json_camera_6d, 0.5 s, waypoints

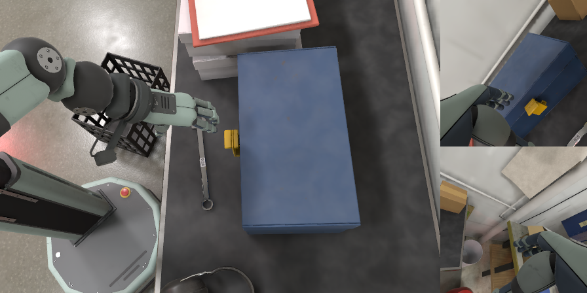R -294 278 193, 12 33 94, 69 65 -32, 81, tips 13 -10 103, 18 89 104, 3 90 105, -11 90 102. L -61 -29 611, 12 27 96, -99 12 9, 81, tips 13 10 103, 18 -89 104, 3 -89 105, -11 -90 102. Camera 788, -12 -33 -94
{"right": {"position": [-0.294, 0.278, 0.193], "rotation": [0.716, -0.682, 0.147, 0.687, 0.654, -0.316], "gripper": 0.081, "thumb": [0.013, -0.010, 0.103], "index": [0.018, 0.089, 0.104], "middle": [0.003, 0.090, 0.105], "ring": [-0.011, 0.090, 0.102]}, "left": {"position": [-0.061, -0.029, 0.611], "rotation": [0.091, 0.956, -0.279, -0.989, 0.119, 0.087], "gripper": 0.081, "thumb": [0.013, 0.010, 0.103], "index": [0.018, -0.089, 0.104], "middle": [0.003, -0.089, 0.105], "ring": [-0.011, -0.090, 0.102]}}

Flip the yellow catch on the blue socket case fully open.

{"right": {"position": [-0.294, 0.278, 0.193], "rotation": [0.716, -0.683, 0.146, 0.687, 0.654, -0.316], "gripper": 0.081, "thumb": [0.013, -0.010, 0.103], "index": [0.018, 0.089, 0.104], "middle": [0.003, 0.090, 0.105], "ring": [-0.011, 0.090, 0.102]}, "left": {"position": [-0.053, -0.020, 0.646], "rotation": [0.234, 0.931, -0.279, -0.966, 0.255, 0.040], "gripper": 0.081, "thumb": [0.013, 0.010, 0.103], "index": [0.018, -0.089, 0.104], "middle": [0.003, -0.089, 0.105], "ring": [-0.011, -0.090, 0.102]}}
